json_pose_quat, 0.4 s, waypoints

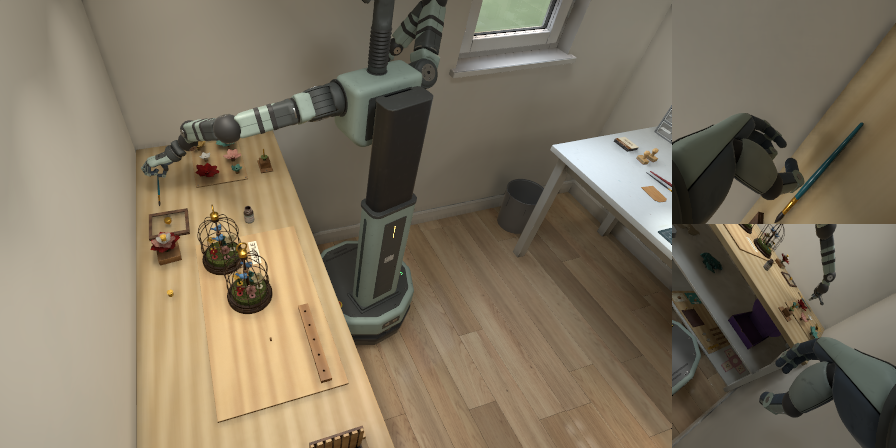R 328 -130 156, 0 7 -100, 5 100 7, 37, tips 13 15 104, 20 64 105, 5 65 105, -8 34 55. L 393 734 52, -1 35 -94, -25 -91 -34, 9, tips 14 -24 90, 15 -55 92, 5 -36 62, -8 -34 56. Base. Camera -1022 845 1113, 58 -39 -71, -52 -85 4
{"right": {"position": [0.328, -0.130, 0.156], "rotation": [0.000, -0.023, -0.999, -0.036], "gripper": 0.037, "thumb": [0.013, 0.015, 0.104], "index": [0.020, 0.064, 0.105], "middle": [0.005, 0.065, 0.105], "ring": [-0.008, 0.034, 0.055]}, "left": {"position": [0.393, 0.734, 0.052], "rotation": [0.176, -0.977, 0.121, 0.026], "gripper": 0.009, "thumb": [0.014, -0.024, 0.090], "index": [0.015, -0.055, 0.092], "middle": [0.005, -0.036, 0.062], "ring": [-0.008, -0.034, 0.056]}, "base": [0.000, 0.000, 0.000]}

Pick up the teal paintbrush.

{"right": {"thumb": [0.012, 0.015, 0.104]}, "left": {"position": [0.401, 0.728, -0.002], "rotation": [0.005, -0.993, 0.110, 0.049], "gripper": 0.010, "index": [0.014, -0.056, 0.092], "middle": [0.006, -0.037, 0.062], "ring": [-0.008, -0.034, 0.055]}}
